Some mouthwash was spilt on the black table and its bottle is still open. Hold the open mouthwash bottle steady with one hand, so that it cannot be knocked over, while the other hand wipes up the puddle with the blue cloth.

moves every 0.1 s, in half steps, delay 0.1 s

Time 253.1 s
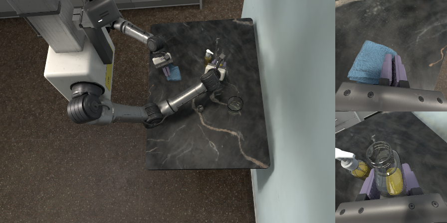C567 R528845455532550580593500463043e439833383 L458861452527564429407500464004e379832533

L508504447
L524504458
L535504478
L540504508
L543504536
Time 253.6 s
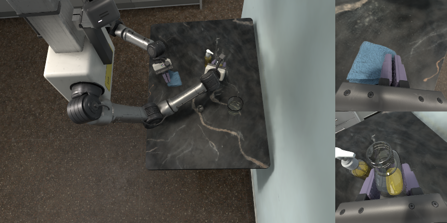C567 R527845455533550580593500463043e439833383 L460861443527565429406500465004e384838525

L551504559
L558504576
L563504583
L563504583
L555504572
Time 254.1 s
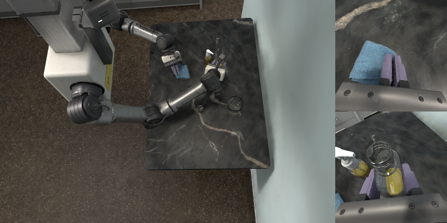C567 R527845455533550580593500462043e439833383 L472861456527564428406500465004e391834533

L544504557
L529504539
hold
hold
hold
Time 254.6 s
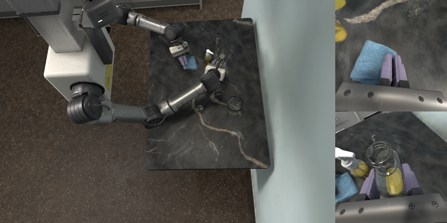C567 R527845455533550580593500463043e439833383 L482861468527564428406500465004e396830537

hold
L487502494
L470502478
L447504460
L430504445
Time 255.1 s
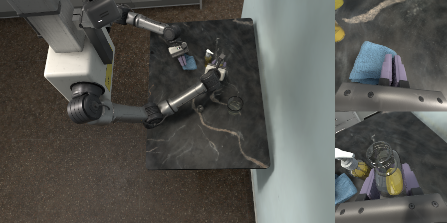C567 R528845455532550580593500463043e439833383 L480861467527565429407500464004e394831537

L421504438
L418504436
L424504441
L428504446
L436504453
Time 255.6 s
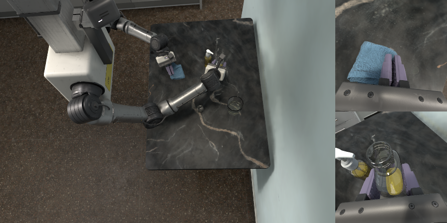C567 R528845455532550580593500463043e439833383 L460861451528565429407501464004e379834531

L443504462
L451504472
L454504481
L461504496
L469504514
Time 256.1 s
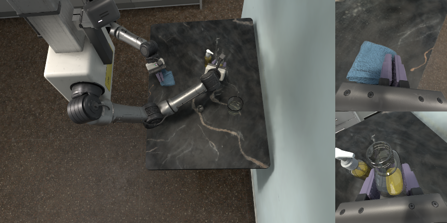C567 R528845455532550580593500463043e439833383 L448862444527565429407501464004e370834528

L484504528
L501504535
L527504531
L550504524
L571504525
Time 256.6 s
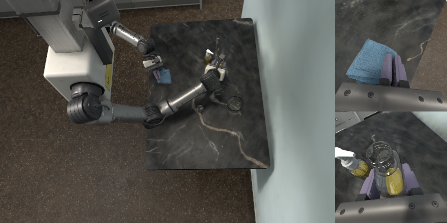C567 R527845455533550580593500462043e439833383 L446862449527564428406500465004e370831533

L585504533
L590504544
L589502553
L584502557
L581502556
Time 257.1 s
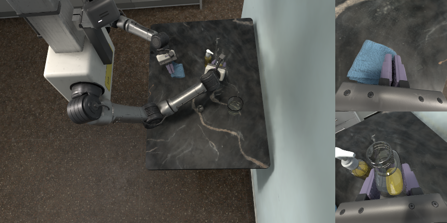C567 R527845455533550580593500462043e439833383 L466862458526564428406499465004e385832535

L571502550
L557502540
L536502526
hold
hold
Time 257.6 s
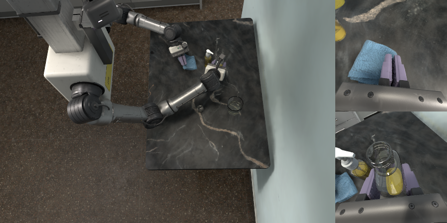C567 R527845455533550580593500463043e439833383 L482861468527565428406500465004e396830538

hold
L498502501
L479502492
L454502481
L425504470
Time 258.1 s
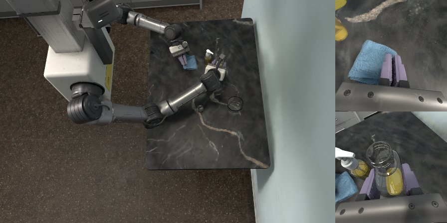C567 R528845455532550580593500463043e439833383 L480861468527565429406500465004e393830538

L408504463
R497500499 L402504456
L406504451
L420504448
L437504449
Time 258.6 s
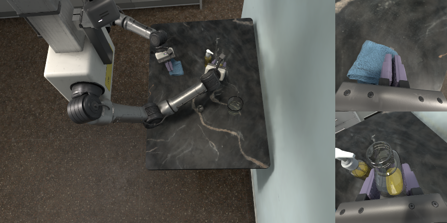C567 R528845455532550580593500463043e439833383 L460862459528565429407501464004e379830537

L455504454
L469504457
L477504461
L481504462
L484504463
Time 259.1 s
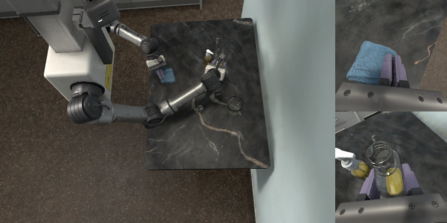C567 R528845455533550580593500463043e439833383 L450862448527565429407501464004e372833530

L486504463
L488504470
L492504482
L497504503
L502504518
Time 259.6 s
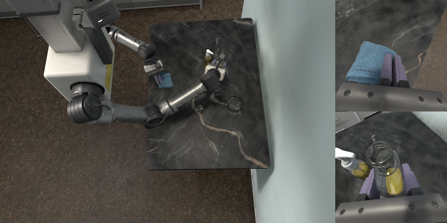C567 R527845455532550580593500463043e439833383 L447862441527565429407500464004e370836525

L509504529
L515504533
L520504536
L526504534
L536504532
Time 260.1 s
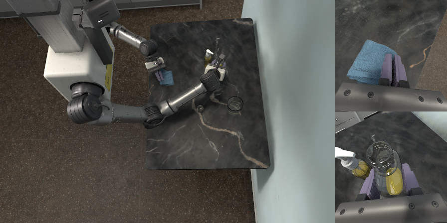C567 R527845455533550580593500463043e439833383 L449862447527564428406500465004e371834529

L547504533
L561504539
L572502546
L577502550
L578502552
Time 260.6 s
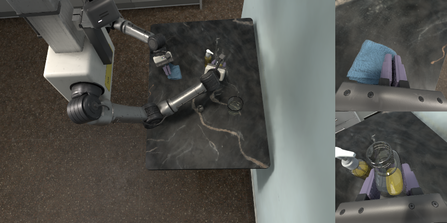C567 R527845455533550580593500462043e439833383 L463862457527564428406499465004e384832535

L575502549
L572502546
L559502538
L545502529
L525502517
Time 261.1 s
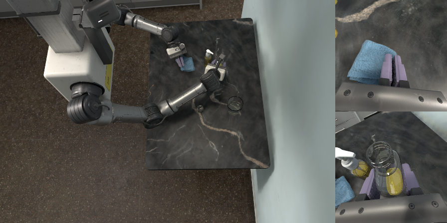C567 R527845455533550580593500462043e439833383 L479861466527564428406500465004e394831537

hold
hold
hold
L503488510
L506472519
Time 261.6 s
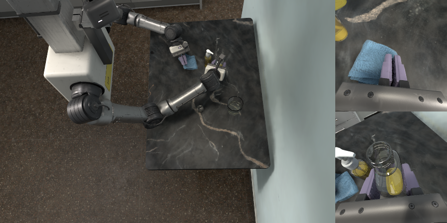C567 R527845455532550580593500463043e439833383 L482861468527565428406500465004e396830537

L509452529
L512438536497498499500
L519424546
L525418557497498499500
L537422568
